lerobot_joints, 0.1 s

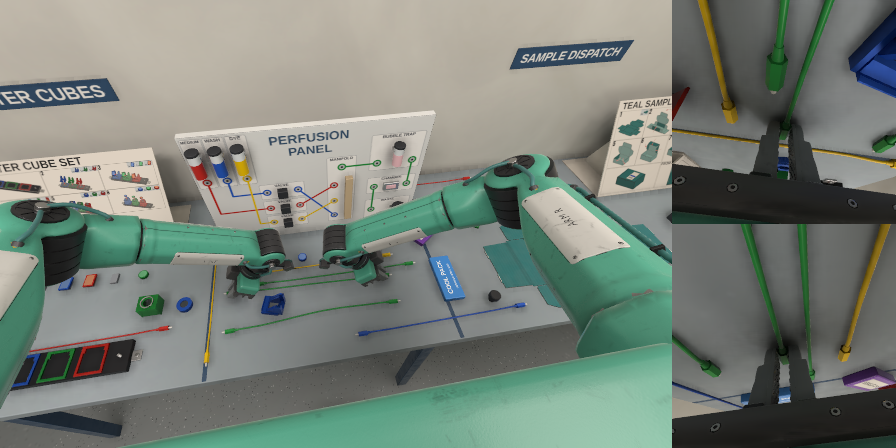R joints 71 20 -118 84 -117 90 -11, 529 -207 16, 0 -58 -81, 100 -2 1, 10. L joints 73 17 -121 82 -114 87 -14, 544 192 16, 1 57 -82, -100 2 0, 10. Torso joints 777. Base. Camera 131 -13 762, 62 -10 -78, -17 -99 0
{"right_j1.pos": 70.9, "right_j2.pos": 20.0, "right_j3.pos": -118.1, "right_j4.pos": 84.4, "right_j5.pos": -116.9, "right_j6.pos": 90.0, "right_j7.pos": -11.0, "right_grip.pos": 9, "left_j1.pos": 73.1, "left_j2.pos": 17.0, "left_j3.pos": -120.8, "left_j4.pos": 81.6, "left_j5.pos": -113.8, "left_j6.pos": 86.7, "left_j7.pos": -14.1, "left_grip.pos": 9, "t1.pos": 776.7, "forward.pos": 0.0, "left.pos": 0.0, "turn_left.pos": 0.0}

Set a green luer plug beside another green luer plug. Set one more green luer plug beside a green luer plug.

{"right_j1.pos": 71.3, "right_j2.pos": 20.3, "right_j3.pos": -118.0, "right_j4.pos": 85.1, "right_j5.pos": -116.9, "right_j6.pos": 90.2, "right_j7.pos": -10.7, "right_grip.pos": 0, "left_j1.pos": 73.5, "left_j2.pos": 17.3, "left_j3.pos": -120.7, "left_j4.pos": 82.4, "left_j5.pos": -113.5, "left_j6.pos": 87.0, "left_j7.pos": -14.1, "left_grip.pos": 0, "t1.pos": 776.5, "forward.pos": 0.0, "left.pos": 0.1, "turn_left.pos": 0.0}
